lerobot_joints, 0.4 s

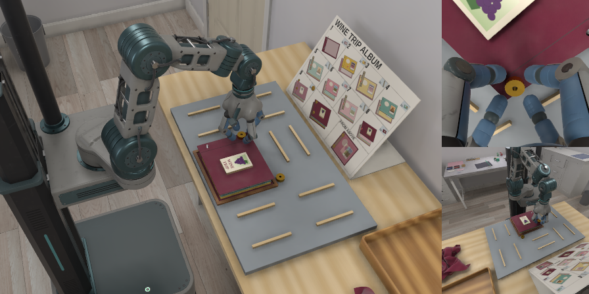R joints 67 -77 9 115 0 56 -88, 454 -99 77, 0 0 -100, -12 99 0, 38, tips 0 -29 157, 28 0 157, 0 28 157, -28 0 157. Torso joints 503. Base. Camera 59 -1006 1111, 23 63 -74, 94 -35 0
{"j1.pos": 67.3, "j2.pos": -76.7, "j3.pos": 9.0, "j4.pos": 114.8, "j5.pos": 0.0, "j6.pos": 56.2, "j7.pos": -87.7, "grip.pos": 24, "thumb_x.pos": 0.0, "thumb_y.pos": -28.6, "thumb_z.pos": 157.1, "index_x.pos": 28.2, "index_y.pos": 0.0, "index_z.pos": 157.0, "middle_x.pos": 0.0, "middle_y.pos": 28.1, "middle_z.pos": 157.1, "ring_x.pos": -28.2, "ring_y.pos": 0.0, "ring_z.pos": 157.3, "t1.pos": 502.6, "forward.pos": 0.0, "left.pos": 0.0, "turn_left.pos": 0.0}

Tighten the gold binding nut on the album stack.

{"j1.pos": 67.8, "j2.pos": -77.1, "j3.pos": 9.1, "j4.pos": 114.5, "j5.pos": -0.2, "j6.pos": 56.3, "j7.pos": -139.5, "grip.pos": 24, "thumb_x.pos": 0.0, "thumb_y.pos": -28.8, "thumb_z.pos": 156.9, "index_x.pos": 29.1, "index_y.pos": 0.0, "index_z.pos": 156.7, "middle_x.pos": 0.0, "middle_y.pos": 29.1, "middle_z.pos": 156.9, "ring_x.pos": -28.9, "ring_y.pos": 0.0, "ring_z.pos": 157.2, "t1.pos": 502.6, "forward.pos": 0.0, "left.pos": 0.0, "turn_left.pos": 0.0}
